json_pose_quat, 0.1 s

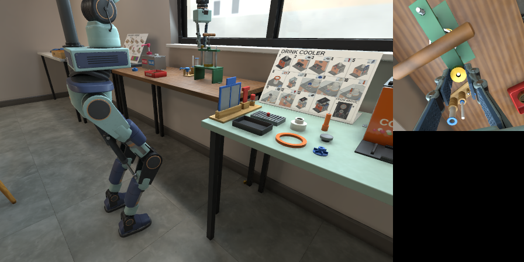R 614 65 999, 0 0 -100, -99 11 0, 27. Base. Camera -201 -1029 1036, 53 74 -42, 82 -58 0
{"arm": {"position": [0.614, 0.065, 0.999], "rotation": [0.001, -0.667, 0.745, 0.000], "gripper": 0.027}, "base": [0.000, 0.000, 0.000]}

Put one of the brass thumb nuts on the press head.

{"arm": {"position": [0.614, 0.067, 0.999], "rotation": [0.005, -0.467, 0.884, -0.001], "gripper": 0.002}}
